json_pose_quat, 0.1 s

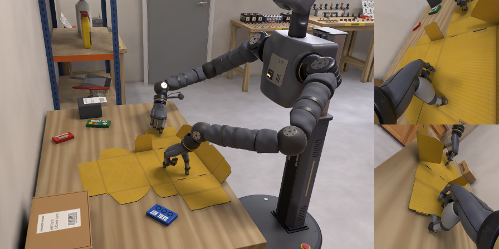R 560 -226 1, 17 12 -98, 20 97 15, 29, tips 16 16 107, 16 77 108, 7 43 75, -10 40 66, -22 39 59. L 582 112 15, 0 1 -100, -71 70 1, 57, tips 14 1 124, 13 -97 125, 6 -44 70, -10 -41 62, -21 -40 56. Base. Camera 927 1199 778, -30 -84 -45, -95 32 4
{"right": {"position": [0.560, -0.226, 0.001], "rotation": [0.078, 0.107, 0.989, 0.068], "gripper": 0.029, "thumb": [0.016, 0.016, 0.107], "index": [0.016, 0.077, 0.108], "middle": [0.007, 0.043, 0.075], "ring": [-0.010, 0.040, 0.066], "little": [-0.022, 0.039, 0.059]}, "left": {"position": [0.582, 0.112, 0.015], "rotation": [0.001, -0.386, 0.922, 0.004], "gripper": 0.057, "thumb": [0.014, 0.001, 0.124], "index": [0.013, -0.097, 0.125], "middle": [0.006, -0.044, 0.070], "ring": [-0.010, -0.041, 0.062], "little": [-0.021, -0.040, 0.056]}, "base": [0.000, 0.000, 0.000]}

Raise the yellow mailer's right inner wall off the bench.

{"right": {"position": [0.562, -0.220, 0.007], "rotation": [0.076, 0.106, 0.989, 0.070], "gripper": 0.027, "thumb": [0.016, 0.018, 0.106], "ring": [-0.010, 0.040, 0.067], "little": [-0.021, 0.039, 0.059]}, "left": {"position": [0.579, 0.116, -0.003], "rotation": [-0.008, -0.385, 0.923, 0.017], "gripper": 0.041, "thumb": [0.015, 0.000, 0.125], "index": [0.015, -0.093, 0.126]}, "base": [0.000, 0.000, 0.001]}
